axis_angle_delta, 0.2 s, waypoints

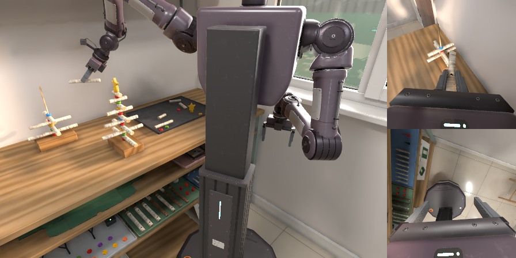R 307 -105 23, 0 0 -100, 0 -100 0, 110. L 31 757 296, -35 56 -75, 84 54 1, 19. Base. Camera -751 -184 611, 80 39 -47, 43 -90 -1

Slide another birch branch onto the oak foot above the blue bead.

right position: 0.0 0.0 0.0; rotation: 0.75 -0.67 0.05 0.1
left position: -2.4 1.0 0.8; rotation: -0.01 0.06 1.00 9.5; gripper: 0.0
base: 0.0 0.0 0.0
